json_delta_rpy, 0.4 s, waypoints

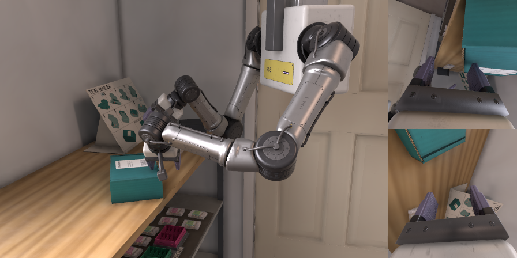R 502 -127 166, 66 -24 -71, 73 0 68, 70. L 507 89 90, -22 -57 -79, 93 -36 0, 70. Base. Camera 688 1155 483, -24 -94 -26, -97 26 -2

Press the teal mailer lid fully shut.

{"right": {"position": {"x": 0.0, "y": 0.0, "z": -0.1}, "rotation": {"roll": -0.1, "pitch": 0.0, "yaw": -0.1}}, "left": {"position": {"x": 0.1, "y": 0.0, "z": 2.9}}}
